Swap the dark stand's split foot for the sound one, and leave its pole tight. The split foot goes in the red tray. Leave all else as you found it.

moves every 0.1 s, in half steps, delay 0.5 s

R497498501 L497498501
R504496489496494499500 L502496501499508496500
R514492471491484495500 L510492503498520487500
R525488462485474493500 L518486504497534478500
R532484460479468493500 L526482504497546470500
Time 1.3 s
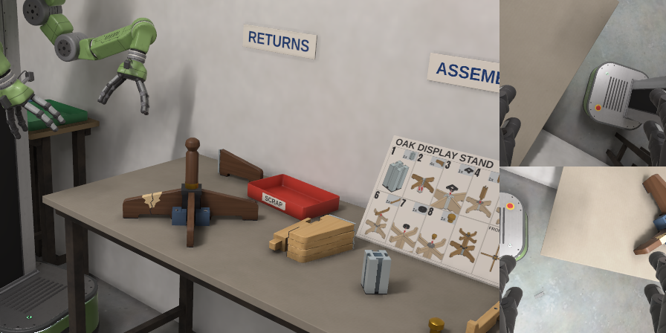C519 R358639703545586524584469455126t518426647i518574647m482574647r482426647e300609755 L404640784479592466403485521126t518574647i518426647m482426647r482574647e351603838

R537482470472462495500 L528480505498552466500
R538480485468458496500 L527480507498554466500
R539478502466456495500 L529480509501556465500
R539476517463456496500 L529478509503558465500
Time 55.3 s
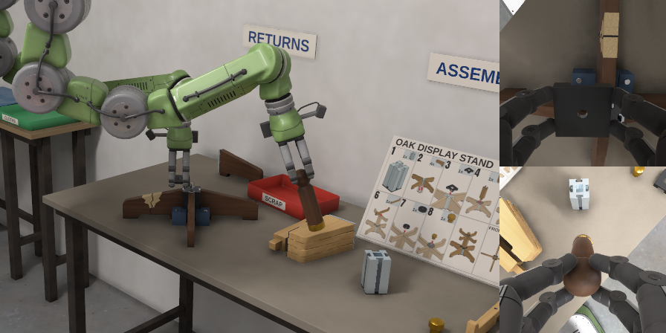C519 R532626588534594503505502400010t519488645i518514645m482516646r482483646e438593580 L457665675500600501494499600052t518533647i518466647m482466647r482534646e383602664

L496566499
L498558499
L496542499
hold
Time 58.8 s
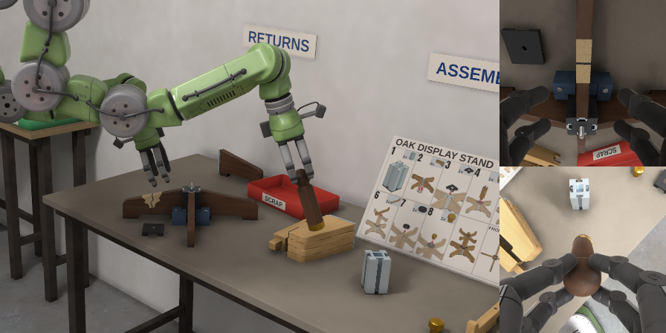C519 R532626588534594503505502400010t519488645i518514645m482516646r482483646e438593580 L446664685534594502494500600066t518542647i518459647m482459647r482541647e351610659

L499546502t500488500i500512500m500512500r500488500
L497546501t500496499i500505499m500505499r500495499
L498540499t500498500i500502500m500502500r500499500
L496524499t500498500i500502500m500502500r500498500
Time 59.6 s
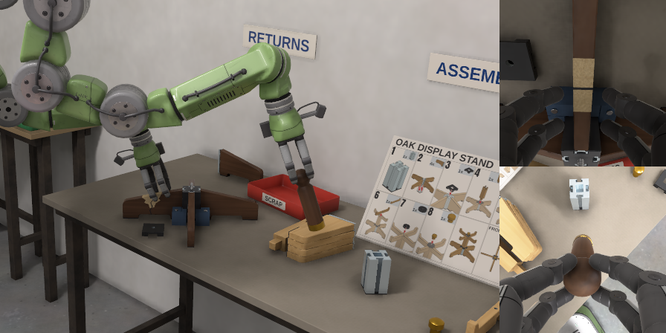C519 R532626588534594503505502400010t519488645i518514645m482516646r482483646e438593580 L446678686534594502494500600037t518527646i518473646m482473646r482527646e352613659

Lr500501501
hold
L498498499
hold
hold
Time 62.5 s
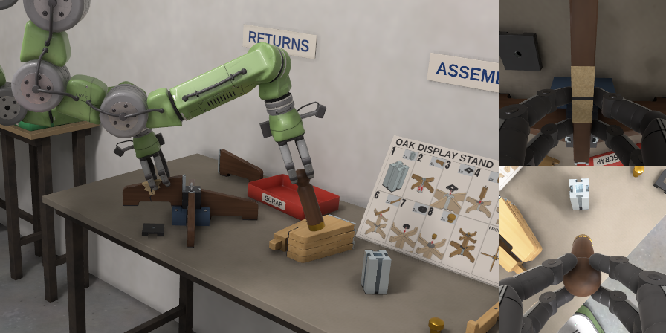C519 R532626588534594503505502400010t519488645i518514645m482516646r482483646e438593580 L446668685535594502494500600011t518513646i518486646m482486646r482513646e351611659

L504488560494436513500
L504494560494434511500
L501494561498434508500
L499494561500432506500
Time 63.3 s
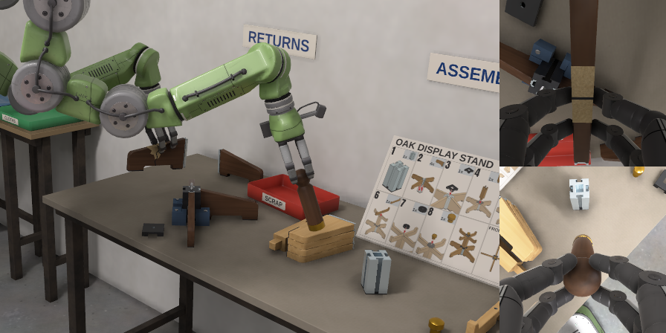C519 R532626588534594503505502400010t519488645i518514645m482516646r482483646e438593580 L447647701520597512439503579011t518513646i518486646m482486646r482513646e366605665

L502494559511434497500
L502494558513436498500
L500494551513444498500
L500496540511456497500
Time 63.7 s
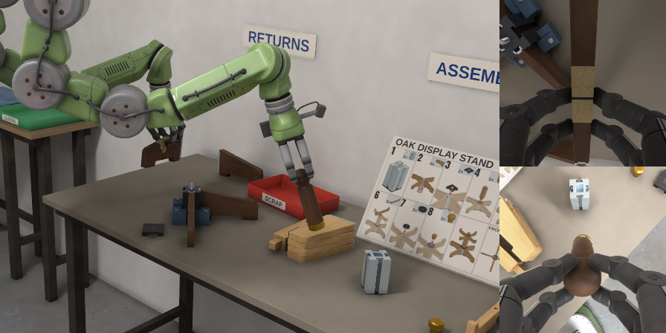C519 R532626588534594503505502400010t519488645i518514645m482516646r482483646e438593580 L448646715507597521408498539011t518513646i518486646m482486646r482513646e376601670

L498496525508472496500
hold
hold
hold
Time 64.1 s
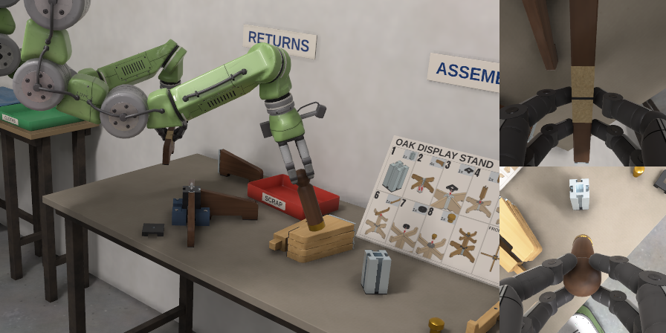C519 R532626588534594503505502400010t519488645i518514645m482516646r482483646e438593580 L448646727496596529400497496011t518513646i518486646m482486646r482513646e382600674

L497498501500500500500
L497498501
B505498498
B513494495
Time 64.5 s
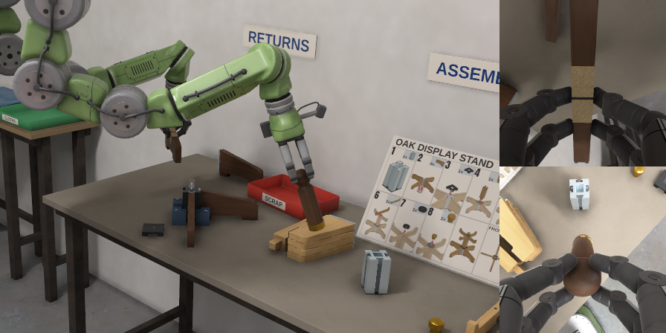C519 R532626588534594503505502400010t519488645i518514645m482516646r482483646e438593580 L449645733491594533404500473011t518513646i518486646m482486646r482513646e386599677

B521490492
B529486490
B537482487
B543480485
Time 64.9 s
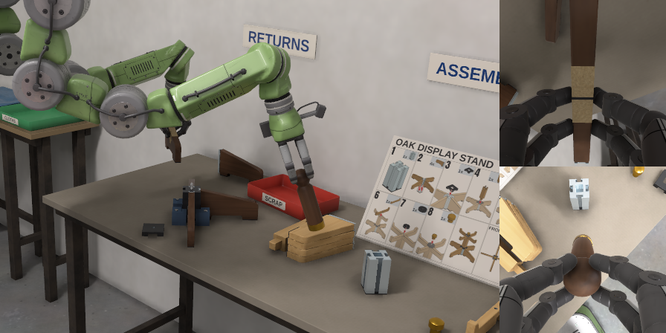C519 R532626588534594503505502400010t519488645i518514645m482516646r482483646e438593580 L448645733491594533404500474011t518513646i518486646m482486646r482513646e386599677

B547478483
B550476482
B551475481
B551475481
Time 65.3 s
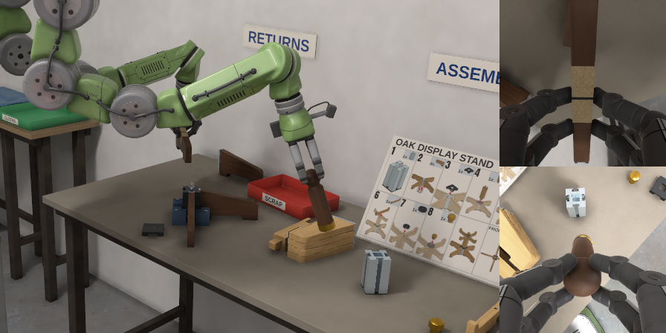C519 R542625586535594502502501400010t519488645i518514645m482516646r482483646e451593580 L462645732492594533403500476011t518513646i518486646m482486646r482513646e403599679

B549476482
B546478483
B542480484
B536483487
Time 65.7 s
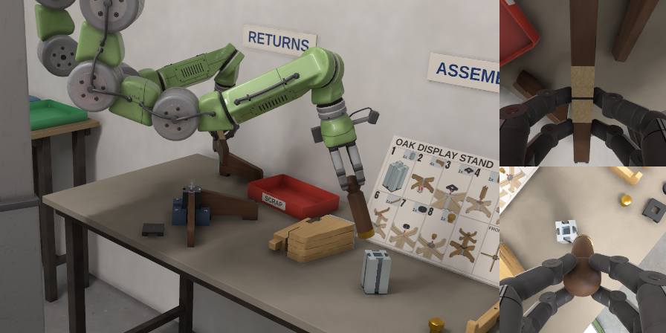C519 R562626581534594500498501400010t519488645i518514645m482516646r482483646e467593579 L489645731493594533402500481011t518513646i518486646m482486646r482513646e423599680

B529486490
B521490492
B513494495
hold
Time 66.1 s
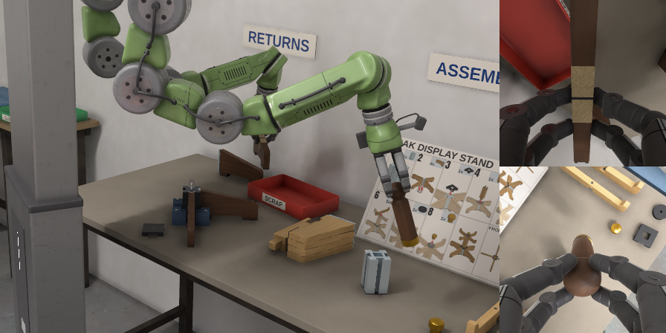C519 R586626572534594499491502400010t519488645i518514645m482516646r482483646e494593576 L523645727495594534401500487011t518513646i518486646m482486646r482513646e456599680

hold
hold
hold
hold
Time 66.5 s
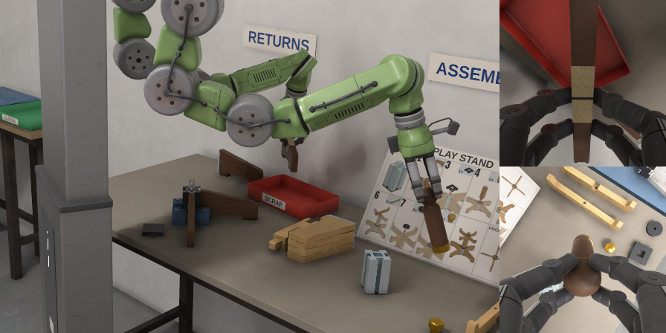C519 R598626568534594498489502401010t519488645i518514645m482516646r482483646e502593575 L538646724496594534401499489011t518513646i518486646m482486646r482513646e466599679

hold
hold
hold
hold
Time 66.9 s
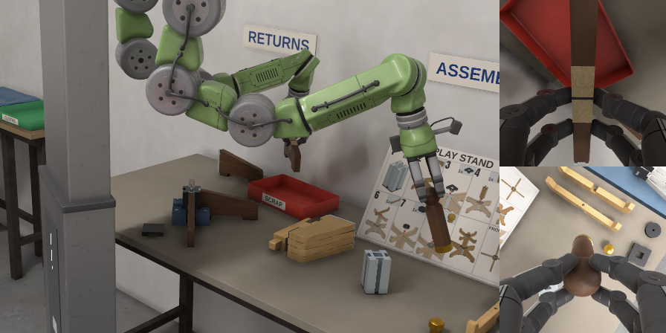C519 R597625568535594497488502401010t519488645i518514645m482516646r482483646e503593575 L538645724496594534401500490011t518513646i518486646m482486646r482513646e468599679

hold
L508508520
L522524535
L519546527
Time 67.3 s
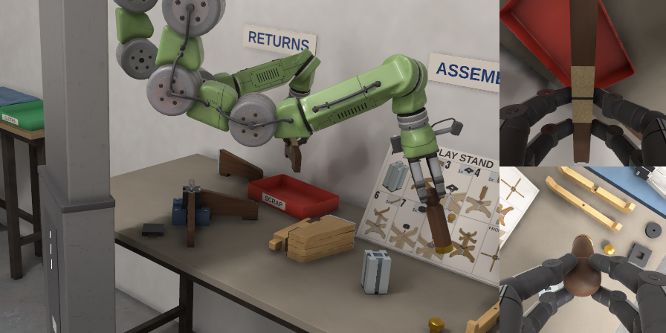C519 R598626568534594497488502401010t519488645i518514645m482516646r482483646e504593575 L539645724496594534401500490011t518513646i518486646m482486646r482513646e468599679

L507566511
L497574501501500498500
L494572498
L494572498
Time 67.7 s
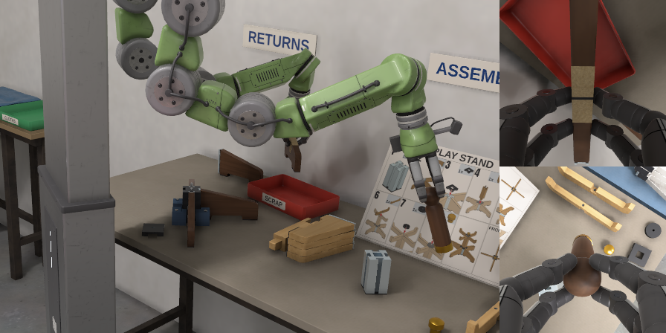C519 R598625567535594497488502401010t519488645i518514645m482516646r482483646e504593575 L540647727496594534401500490011t518513646i518486646m482486646r482513646e471599681

L496570499
L498566499
L498556499
L498532499
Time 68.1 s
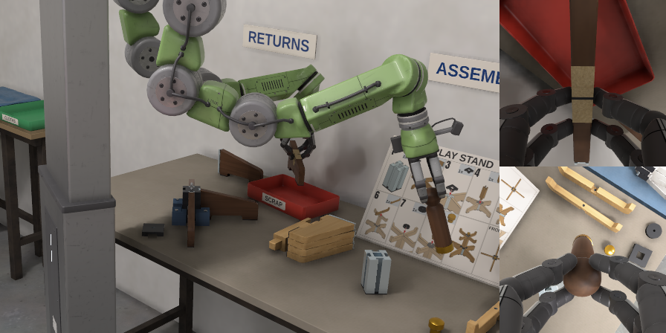C519 R598626568534594497488501401010t519488645i518514645m482516646r482483646e504593575 L543661729496594534401499489011t518513646i518486646m482486646r482513646e472602682

hold
hold
hold
Lt500481491i500528486m500528485r500473486
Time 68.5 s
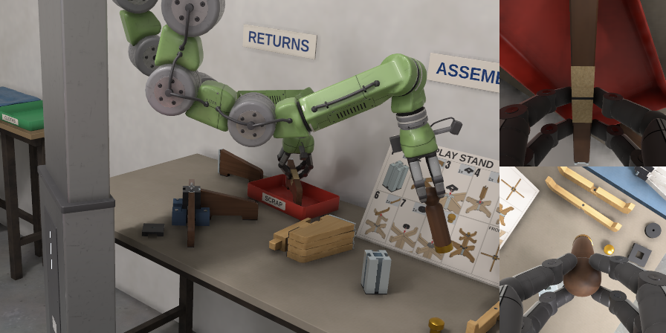C519 R598626568534594497488502401010t519488645i518514645m482516646r482483646e504593575 L542675729496594534401500489011t518513646i518486646m482486646r482513646e473604682

Lt500493497i500510496m500510496r500490496
L497498501t500501500i500499500m500499500r500501500
L497494501t500501500m500499500r500501500
L497472501t500501500i500499500m500499500r500501500
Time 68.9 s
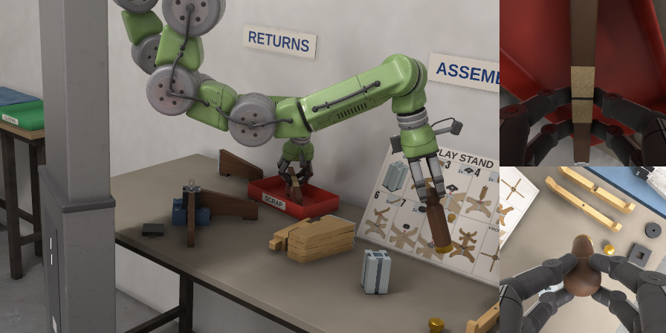C519 R598626568534594497488502401010t519488645i518514645m482516646r482483646e504593575 L543679729497594534401500490011t518513646i518486646m482486646r482513646e473605682

L497444503t500502500i500499500m500499500r500501500
L492414504499498497500t500506500i500495500m500495500r500506500
L484400512499494497500t500511500i500490500m500490500r500511500
L460418540494480494500
L434450567487466489500
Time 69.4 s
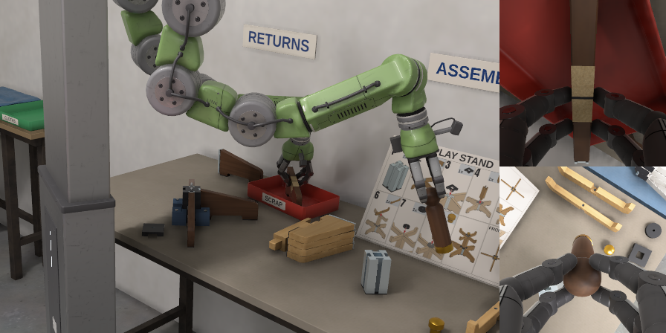C519 R598626568534594497488502401010t519488645i518514645m482516646r482483646e504593575 L542678729496594534401500490016t518515646i518483646m482484646r482516646e473605682

L418478585483460488500m500497500
L413492592483456488500
L412500589482454490500
L413500587482454490500
